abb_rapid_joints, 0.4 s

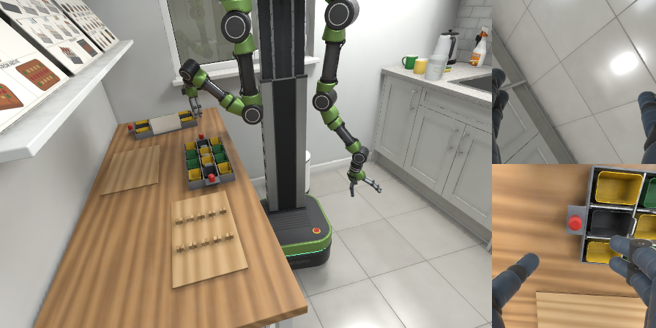R joints 99 -11 147 -37 -110 -139, -24 -471 1053, 0 1 -100, 95 32 0, 70, tips 0 -44 145, 12 43 147, -12 43 147. L joints 54 -14 56 0 -52 1, 195 383 552, 29 41 -87, -50 -71 -50, 126, tips 0 75 145, 12 -74 147, -12 -74 147. Torso joints 691. Base. Camera 1327 -294 1539, -85 3 -53, 10 99 -10
T_ROB_R: MoveAbsJ [99.3,-11.0,146.7,-37.3,-110.0,-139.2], vmax, fine, tool0;
T_ROB_R: g_MoveTo 69.7;
T_ROB_R: Set_thumb [0.0,-44.0,145.2];
T_ROB_R: Set_index [11.5,42.7,146.7];
T_ROB_R: Set_middle [-11.5,42.9,146.7];
T_ROB_L: MoveAbsJ [54.4,-13.7,55.6,0.1,-51.8,0.6], vmax, fine, tool0;
T_ROB_L: g_MoveTo 126.1;
T_ROB_L: Set_thumb [0.0,75.2,145.4];
T_ROB_L: Set_index [11.5,-74.1,146.5];
T_ROB_L: Set_middle [-11.5,-74.1,146.5];
Set_torso [691.3];
Set_base [0.0,0.0,0.0];

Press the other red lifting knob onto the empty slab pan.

Stop;
